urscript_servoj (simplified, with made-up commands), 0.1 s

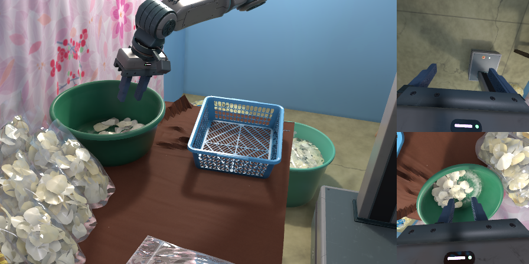R joints 19 58 62 37 -86 -72, 484 -814 188, 0 -31 -95, 74 -64 21, 35. L joints -23 143 123 126 -43 29, 450 377 406, 0 0 -100, 0 -100 0, 110. Torso joints 879. Camera 1410 -469 728, -82 -15 -55, -22 98 5
right: servoj([0.3296, 1.0176, 1.0789, 0.6472, -1.4934, -1.2485])
right: rq_move(173)
left: servoj([-0.4084, 2.4949, 2.1498, 2.1918, -0.7479, 0.5053])
left: rq_move(0)
set_torso([0.879])

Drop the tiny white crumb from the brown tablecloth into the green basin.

right: servoj([0.3421, 0.9802, 1.2274, 0.6119, -1.6173, -1.1516])
left: servoj([-0.4075, 2.4945, 2.1505, 2.1911, -0.7479, 0.5059])
